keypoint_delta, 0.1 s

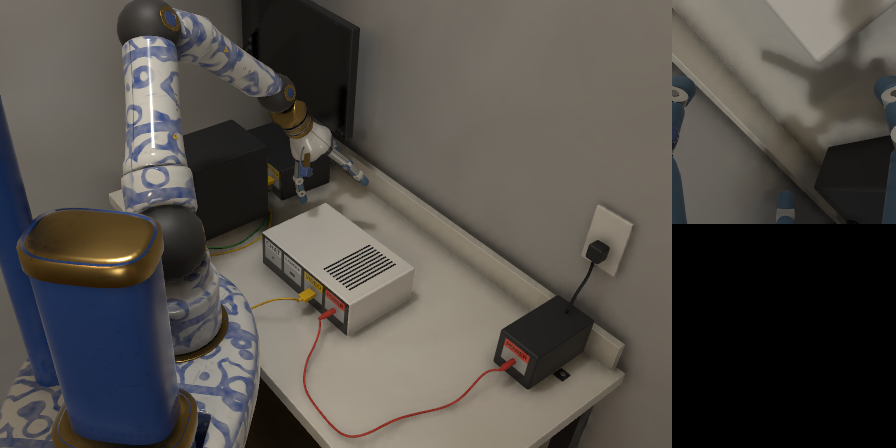R 34 876 1313, 47 86 20, -75 27 61, 142, tips 0 -82 147, 71 41 146, -67 41 148. Base. Camera 1000, 3 61 79, 100 -4 0

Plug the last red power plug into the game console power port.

R495456477488513487483507484t500500500i500500500m497500498
